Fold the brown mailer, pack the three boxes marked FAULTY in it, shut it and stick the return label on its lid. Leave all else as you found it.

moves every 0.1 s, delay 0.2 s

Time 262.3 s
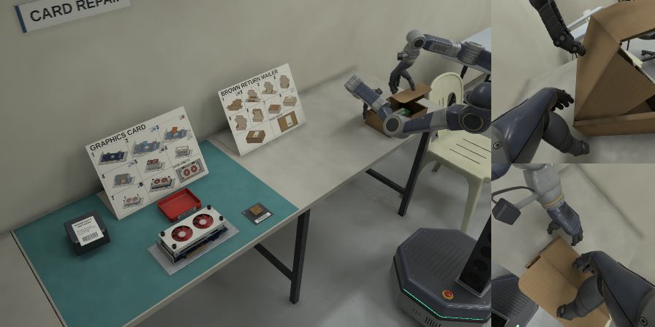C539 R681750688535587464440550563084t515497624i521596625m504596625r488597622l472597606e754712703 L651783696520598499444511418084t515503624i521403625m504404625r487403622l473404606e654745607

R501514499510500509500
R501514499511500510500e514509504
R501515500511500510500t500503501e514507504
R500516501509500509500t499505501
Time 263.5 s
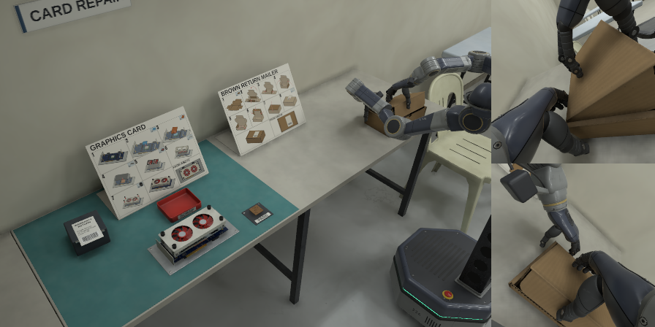C539 R679766689506600494431508572087t514494624i521596625m504596625r488597622l472597606e766722706 L652785696520598499444511418084t515503624i520403626m504404625r487403622l473404606e655746607

Rt501513502 Li502501500
hold
hold
Rt501512501
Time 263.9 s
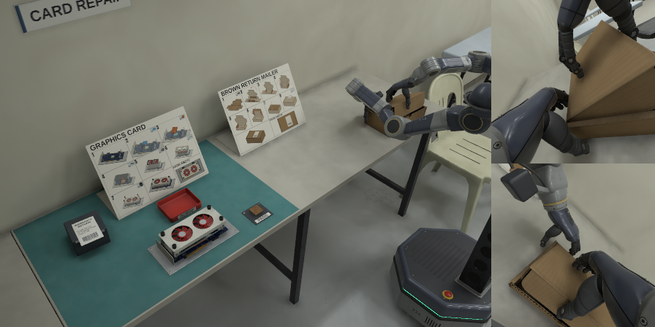C539 R679766689506600494431508572085t514496624i521596625m504596625r488597622l472597606e766722706 L652785696520598499444511418084t515503624i520404626m504404625r487403622l473404606e655746607

Li502501500
R499500503500500501500t502512501
R499501503502499502500
R502506499507500506500 Li503501500
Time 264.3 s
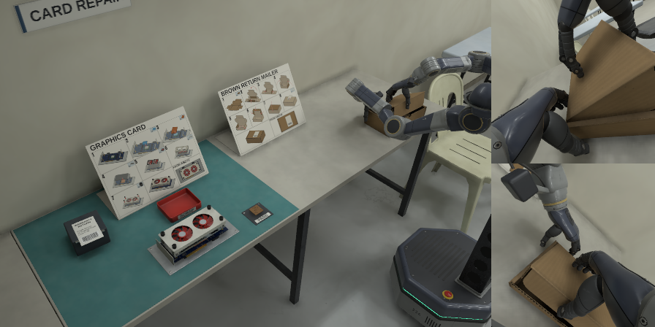C539 R679766689506600494431508572083t515498624i521596625m504596625r488597622l472597606e766722706 L652785696520598499444511418084t515503624i520404625m504404625r487403622l473404606e655746607

R505510495510500510500e511508500
R506511493511500511500e510509499
R506510492508500508500t501509501
R505508492499500500500
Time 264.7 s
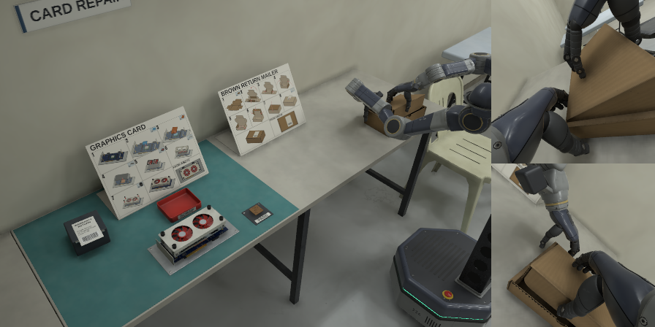C539 R681769687494600507430491571081t515500625i521596625m504596625r488597622l472597606e770725706 L652785696520598499444511418084t515503624i521404625m504404625r487403622l473404606e655746607

R504507494492501492500t500506501
R503510496489500488500t500505501 Li502501501
R501510498489500489500t500503501
R501507498493500493500t500502500i500498501m500495501
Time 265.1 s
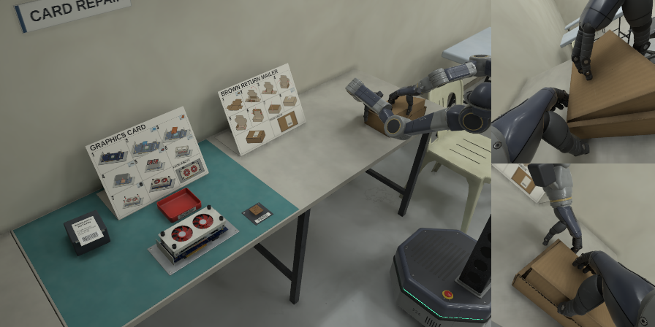C539 R682772685498600502430497572082t516502625i521598625m504600624r488597622l472597606e770727705 L652785696520598499444510418084t515503624i521404625m504404625r487403622l473404606e655746607

Rt499499500m500494502
R502502499498500498500t499494499m500495501
Rt499494499m500495501
Rm500495501
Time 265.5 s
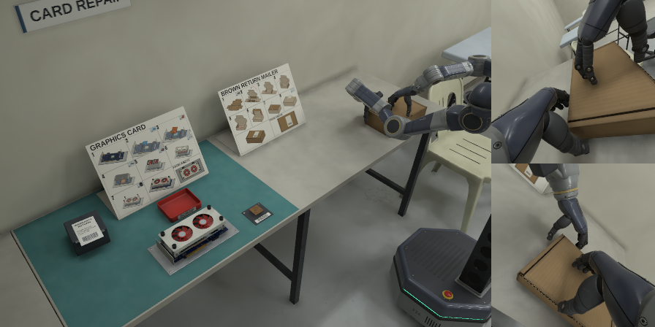C539 R682773684505600495430507571079t516503625i521596626m504598625r488597622l472597606e768727705 L652785696520598499444511418084t515503624i522405626m504404625r487403622l473404606e655746607

Rm500495501 Li500499499
Rt500499500 Li499499499
R502501498 L499497499t500496500i499502500m500504500r500503500l500503501
R503488499e498491502 L492477497t500488500i499510500m500512500r500511500l500511503
R505473500499500499500m500496500e499484504 L483454495t500488500i499513500m500512500r500511500l500512502
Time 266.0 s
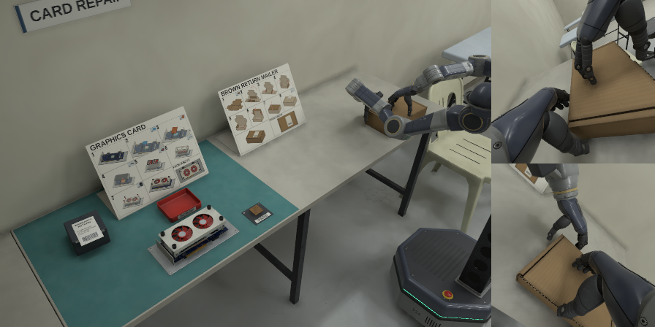C539 R682773684505600495430507571083t515497625i521596626m504596626r488597622l472597606e768727705 L652785696520598499443511418082t515502624i522404625m504405625r487404622l473405607e655746607

R514470504500498500500m500501500e512486506 L475447488t500489500i499511500m500512500r500511500l499510500
R525478508501497501500m500503500e528491507 L470452480t500489500i500512500m500512500r500512500l499506499
R532487511502496502500 L465462472500498500500t500490500i500512500m500512500r500512500l499509499
R535492513502495503500m500502499 L461471465501495501500t500490500i500512500m500512500r500512500l500509500
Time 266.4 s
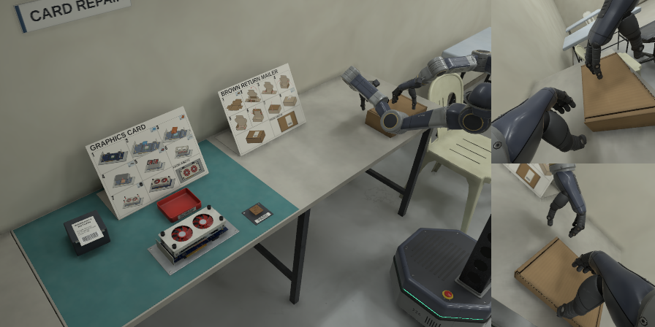C539 R687764686505600495429507570082t515497625i521596626m504594626r488597622l472597606e771722707 L643767692520598499443511418055t515489624i521418625m504419625r487417622l473420610e650739607

R536495513502496502500 L459482459504488502500t500490500i500505500m500505500r500506500l500505500
R535495512502496502500e548502495 L458491455506481503500t500497500i500504500m500504500r500505500l500503500e490522455
R535496512502495502500e549501491 L458497453508477503500t500497500e496527452
R535496512502495502500e550501487 L459499454509475503500t500497499i500504499
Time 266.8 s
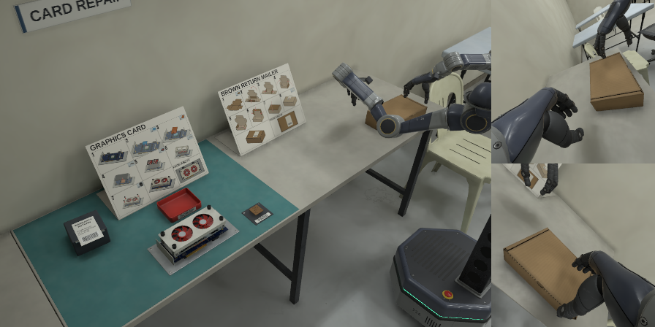C539 R702760692502600498425502566083t515497625i521596626m504596625r488597622l472597606e790722707 L625756676518598506455513412030t515476625i521430626m504431625r487430622l472429609e643738597

R535496512501496502500 L460500454508474504500t500498500i500501500
R536495513501496502500 L460499455508474504500t500499500
R536495514502495503500 L460499455509474504500
R535495514502495503500 L460500455508474504500
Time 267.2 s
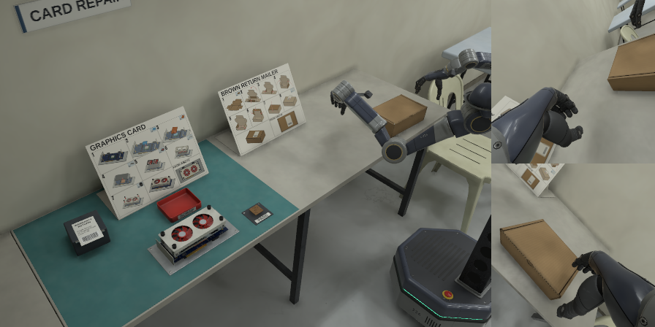C539 R717758698498600501420498560084t515497625i521596626m504596625r488597622l472597606e813723701 L605755656506597524491524403026t515474624i521433625m504433625r487432622l472430609e644750577

R535495513502496502500e541502467 L460500455508475504500
R535496513502496502500e537499465 L460500455508475504500
R535496513502496502500 L460500455508474504500
R534496512502496502500 L462500457508475504500
